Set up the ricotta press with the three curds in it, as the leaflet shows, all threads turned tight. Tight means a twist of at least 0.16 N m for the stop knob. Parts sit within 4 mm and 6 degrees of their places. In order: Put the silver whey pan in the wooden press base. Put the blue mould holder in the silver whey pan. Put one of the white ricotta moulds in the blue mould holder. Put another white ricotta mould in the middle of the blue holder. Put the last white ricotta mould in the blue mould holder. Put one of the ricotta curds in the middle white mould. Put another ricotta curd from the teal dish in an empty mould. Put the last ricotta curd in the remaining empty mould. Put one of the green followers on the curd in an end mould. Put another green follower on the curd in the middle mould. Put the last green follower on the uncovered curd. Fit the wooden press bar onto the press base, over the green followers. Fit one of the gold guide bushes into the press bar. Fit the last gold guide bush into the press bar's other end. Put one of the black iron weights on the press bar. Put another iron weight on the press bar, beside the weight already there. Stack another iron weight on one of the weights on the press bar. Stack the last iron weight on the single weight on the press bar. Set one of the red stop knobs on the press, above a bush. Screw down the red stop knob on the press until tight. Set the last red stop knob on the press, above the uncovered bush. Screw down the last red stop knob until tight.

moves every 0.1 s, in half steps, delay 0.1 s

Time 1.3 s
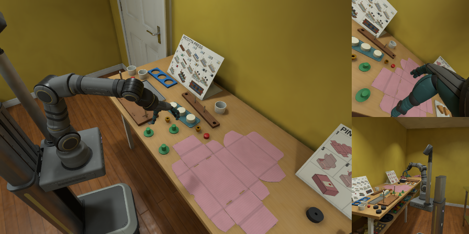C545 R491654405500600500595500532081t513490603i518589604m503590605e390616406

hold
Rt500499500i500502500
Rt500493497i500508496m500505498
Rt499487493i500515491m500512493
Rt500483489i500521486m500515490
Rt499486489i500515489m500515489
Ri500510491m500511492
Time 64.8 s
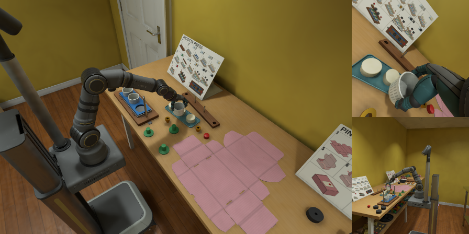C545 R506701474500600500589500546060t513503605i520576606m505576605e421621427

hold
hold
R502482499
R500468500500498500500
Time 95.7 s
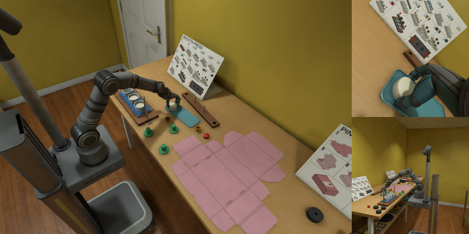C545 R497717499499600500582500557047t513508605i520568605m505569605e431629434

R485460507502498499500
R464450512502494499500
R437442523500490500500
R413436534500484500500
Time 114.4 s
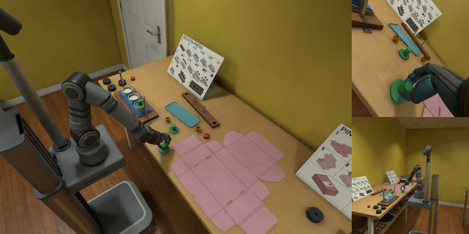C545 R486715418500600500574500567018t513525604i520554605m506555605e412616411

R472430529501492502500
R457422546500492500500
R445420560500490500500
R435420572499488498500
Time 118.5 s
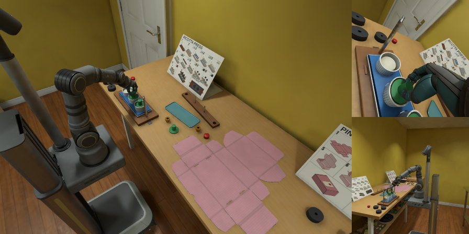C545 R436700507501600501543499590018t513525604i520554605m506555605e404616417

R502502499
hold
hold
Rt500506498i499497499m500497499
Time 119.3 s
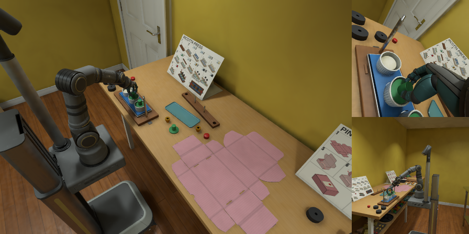C545 R436701507501600501543499590020t513523604i520555605m506556605e404616417

R510470497500502500500t500498500i500503500m500503500
R532462489500506500500t500493500i500508500m500507500
R556460478500510500500t500493500
R585464463498516501500
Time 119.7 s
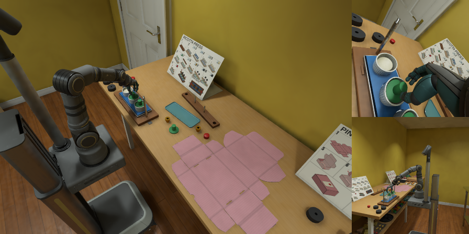C545 R439697506501600501544499590030t513519604i520561605m506562605e403615416

R608470448498520501500
R620482434500524500500m500501500
R626492424500526500500t500499500
R623504417500528500500
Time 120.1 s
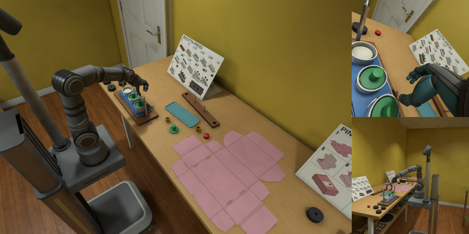C545 R455692498501600500554499584037t512515604i520564605m506564605e402615415

R619514412500528500500
R613522404500528500500
R609530399500528500500
R603536394498528501500
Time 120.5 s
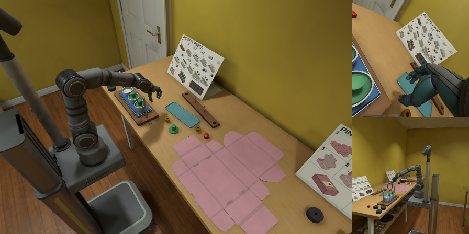C545 R475694484500600501566499575037t512515604i520564605m506565605e406615414

R597540393498528501500
R590544391500526500500
R583546394500524500500
R570546404499520498500
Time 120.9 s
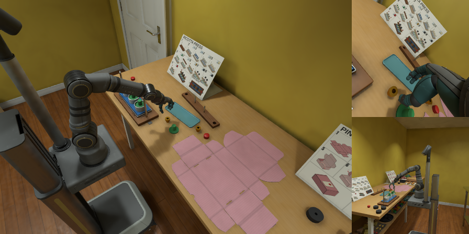C545 R490701467500600501577500564038t512514604i520564605m506565605e411616414

R555542420499514498500
R536536445499508498500
R520532467500504500500
R509522486
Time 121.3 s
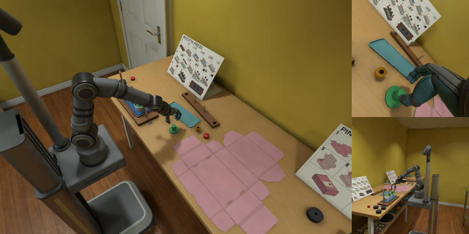C545 R499708454500600500582500558038t512514604i520564605m506565605e418618413

hold
hold
hold
hold
R502512499
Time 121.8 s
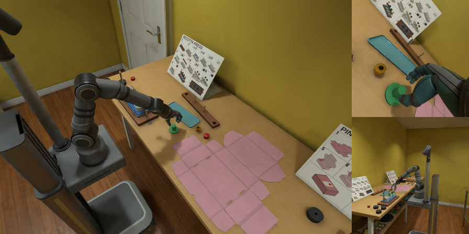C545 R499710453500600500582500557038t512514604i520564605m506565605e420618412

R502524499
R499532498
R500530500
R500524500
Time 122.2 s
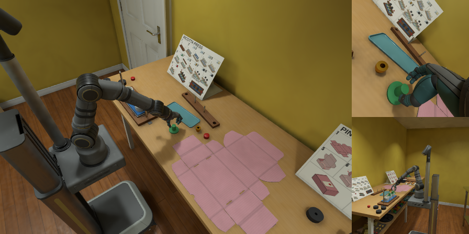C545 R499713453500600500582500557038t512514604i520564605m506565605e422619412

R500518500
R500512500
hold
hold
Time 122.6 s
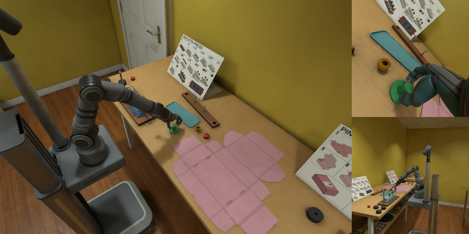C545 R499716453500600500582500557038t512514604i520564605m506565605e424620412

hold
Rt500502500i500497500m500497500
Rt500508500i500492500m500492500
Rt500511500i500488500m500488500
Rt500503500i499499500m500499500
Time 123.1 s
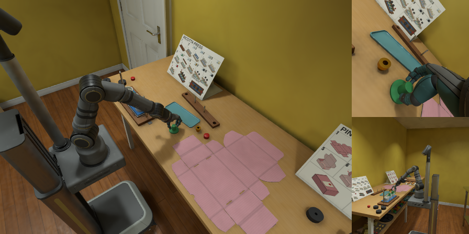C545 R499716453500600500582500557028t512519604i520559605m506559605e424620412

Rt501507499i499497499m499497499
Rt501511497i499495498m499495498
Rt501513497i499493499m500493498
Rm500494498
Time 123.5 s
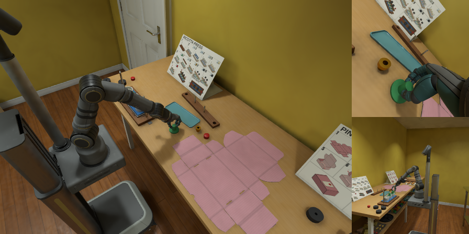C545 R499716453500600500582500557018t513525604i520555605m505556605e424620412

R501494502
R499482506t501511497i500494498m500494498
R496468511
R483450528500496500500
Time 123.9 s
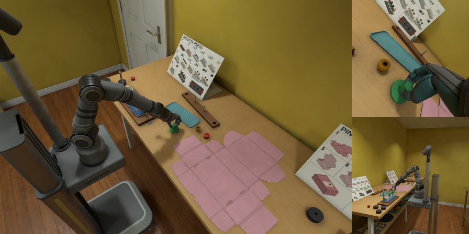C545 R499715453500600500582500557017t513525604i520554605m505555605e423619412

R470438546500492500500
R454426568500484500500
R439422582500480500500
R427422593500476500500
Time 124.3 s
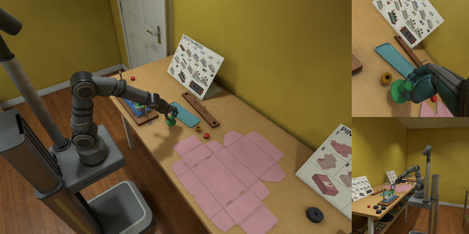C545 R494705461500600500579500562017t513525604i520554605m506555605e416617414

R420428596500472500500
R414434598498470501500
R409442599498468501500
R408448600500468500500
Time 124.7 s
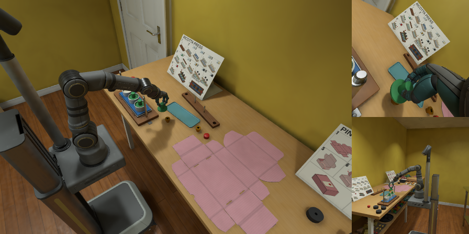C545 R481694477500600500568500573017t513525604i520554605m506555605e408616414

R404456601501468502500
R401462601501468502500
R397470599501468502500
R394478598501468502500
